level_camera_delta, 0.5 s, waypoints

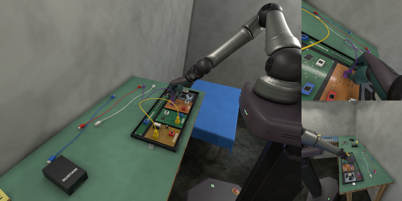R 145 501 836, -10 99 -8, -88 -5 47, 0, tips 15 36 124, 17 57 126, 6 45 63, -10 43 56, -22 42 51. Base. Camera 557, 2 53 85, 100 -4 0

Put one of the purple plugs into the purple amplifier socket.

R500509497500499500501t505536482i507463478m500500500r500500500l500500500 B500500500
